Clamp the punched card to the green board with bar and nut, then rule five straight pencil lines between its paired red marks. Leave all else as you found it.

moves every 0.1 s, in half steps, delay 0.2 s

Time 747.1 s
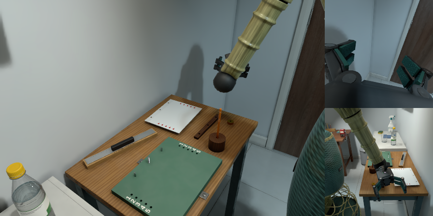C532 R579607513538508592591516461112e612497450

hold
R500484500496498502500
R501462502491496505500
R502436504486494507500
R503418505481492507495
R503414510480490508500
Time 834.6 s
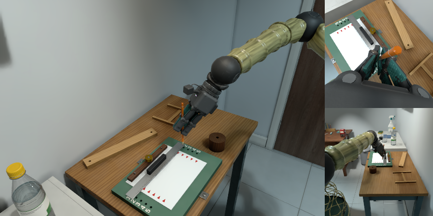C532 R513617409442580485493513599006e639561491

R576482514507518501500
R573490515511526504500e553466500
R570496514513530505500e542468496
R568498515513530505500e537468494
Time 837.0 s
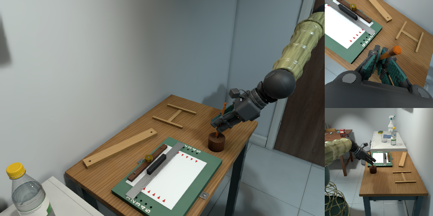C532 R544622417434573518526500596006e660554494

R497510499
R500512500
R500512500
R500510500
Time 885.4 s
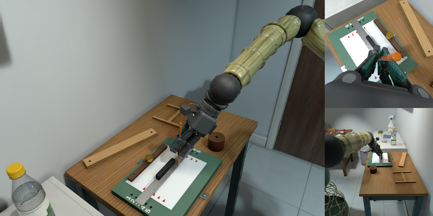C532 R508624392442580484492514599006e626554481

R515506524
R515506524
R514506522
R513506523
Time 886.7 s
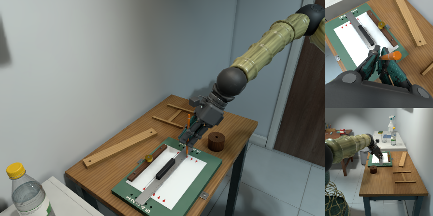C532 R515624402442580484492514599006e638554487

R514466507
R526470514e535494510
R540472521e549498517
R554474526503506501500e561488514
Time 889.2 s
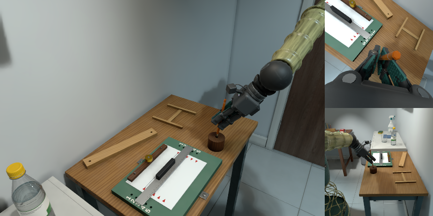C532 R545619417441579517527500596006e662541487

R500512500
R499512498
R499512498e494512507
R497512499
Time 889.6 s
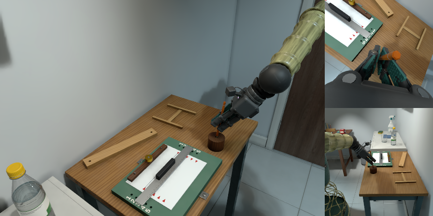C532 R544621417441579517527500596006e661542487

R498512501
R500510500
R500510500
R498510501
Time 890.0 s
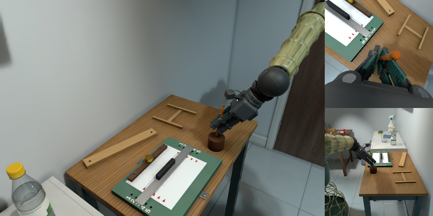C532 R544624417441579517527500596006e659543488

R497512499
R499512498
R499510498
R500506500
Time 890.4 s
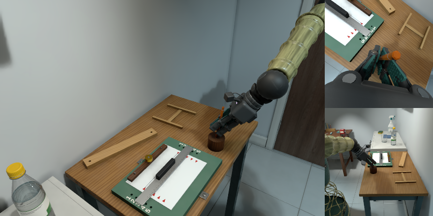C532 R544626417441579517527500596006e658544488

hold
hold
hold
R499500498500498500534
hold
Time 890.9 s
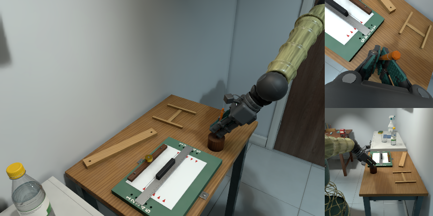C532 R544627417441579517527500596006e658545489

R500500500500500500500
hold
hold
hold
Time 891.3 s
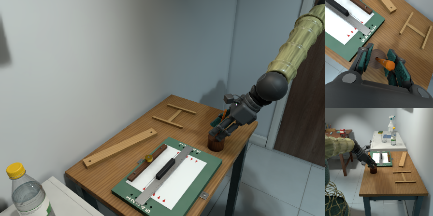C532 R544627417441579516527500596040e658545489

R502486499500500500505
R504466498e516488497
R505442498500500500514e524480494
R505426498e532470488
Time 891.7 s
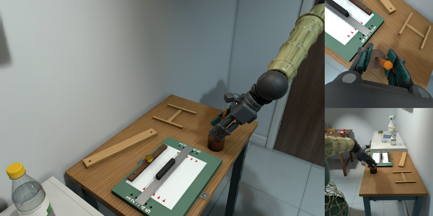C532 R544625417441579517527500596043e658544488

R505416498500500500510e535464484
R505414498e535466484
R499418494500500500509e526468484
R492428486e509470481
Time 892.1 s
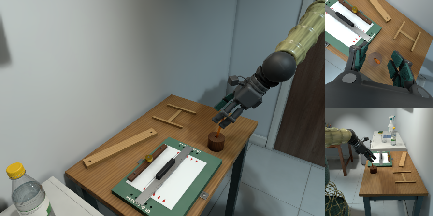C532 R546609416441579517527500596064e665539486

R472444473500500500508e478470475
R450468457e442470469
R439494442500504500508e417468456
R443514431499512498500e403464445
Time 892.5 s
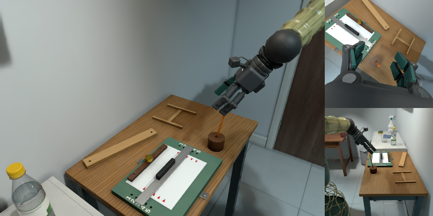C532 R542595412441579516527500596080e666532482

R448532425498518496507e392466435
R449552420498522496500e379472425
R447570421499524498508e372484420
R449578422499524498500e375496418
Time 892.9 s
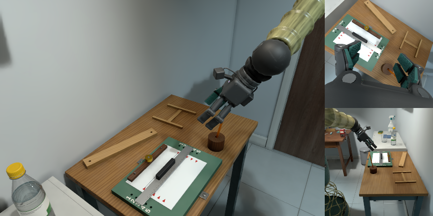C532 R530599397444580521536500593094e646524471

R454580428499522498506e382508419
R458582436499522498500e390516422
R467574447499518498500e409520436
R477560460500512500500e435522453
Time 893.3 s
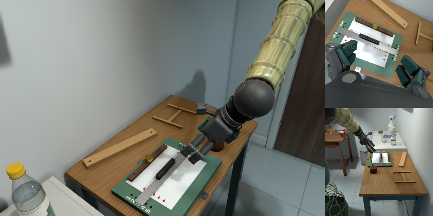C532 R519616381451582530552500585108e619523453

R487538475e461516472
R494516492500502500500e484508490
hold
hold
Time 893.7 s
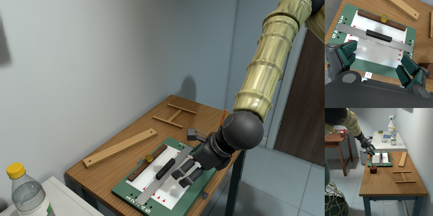C532 R514628374454582534559500581108e604527442

hold
hold
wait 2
R484504507
R464510518500500500496
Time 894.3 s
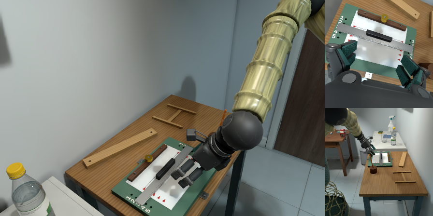C532 R514628374454582534559500581108e603527442

R447514528e483524510
R440516533500500500496e479530512
R442518533e480528509
R451518527e483524506
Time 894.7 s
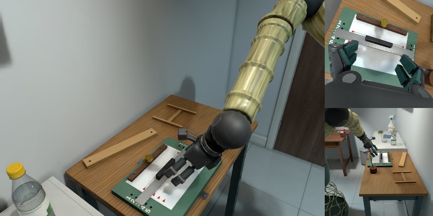C532 R507629378454582534559500581104e601530442

R464520518e486520504
R478520514
R492512506
R498504501
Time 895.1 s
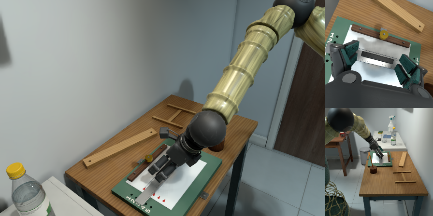C532 R497633384454582534559499581102e597536444

hold
hold
R500500500501500502460
R500498500501500502460
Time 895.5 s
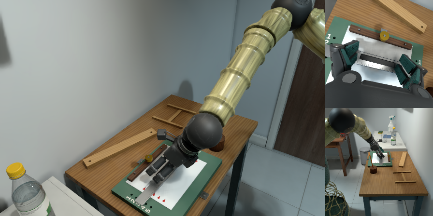C532 R495635385454582534559500581102e596537444

R500498500500500500460
R499500498498500501460
R499500498498500501490
R499500498500500500490
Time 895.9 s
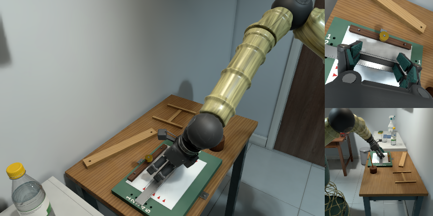C532 R495635385454582534559500581089e596536443

R499500498500500500490
hold
hold
hold
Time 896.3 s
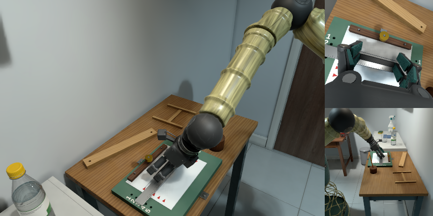C532 R495635385454582534559500580089e596536443

hold
R499494498
R499488498
R499480498
R501478497
R507484492e507496506
R517494488
